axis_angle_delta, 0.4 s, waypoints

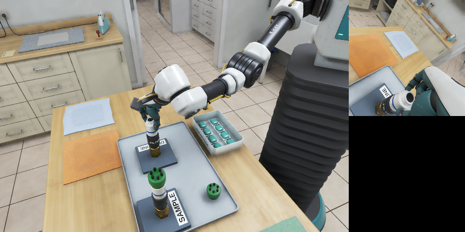R 549 -488 176, 0 0 -100, -30 -95 0, 23, tips 15 21 124, 15 72 125, 7 45 62, -10 42 56, -22 42 51. Base. Camera 970 -123 656, -65 -42 -64, -51 86 -5

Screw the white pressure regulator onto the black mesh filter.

position: -0.1 0.0 -0.1; rotation: 0.01 0.00 1.00 47.1; gripper: 2.4; thumb: -0.1 -0.1 0.0; index: 0.0 0.1 0.0; middle: 0.0 -0.1 0.7; ring: 0.0 -0.1 0.4; little: 0.0 -0.1 0.3
base: 0.0 0.0 0.0
